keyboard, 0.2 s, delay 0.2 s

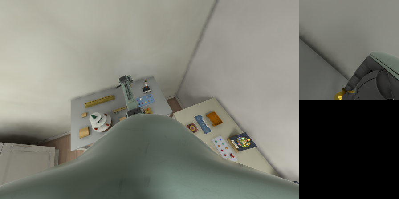R -208 848 652, 20 98 7, -29 0 96, 0, tips 19 48 148, 22 68 150, 8 53 80, -14 49 71. Base. Camera 1718, 0 87 49, 100 0 0

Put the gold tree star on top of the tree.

> a17 r12 s26 q6 middle 0 1 -2 ring 0 0 -2
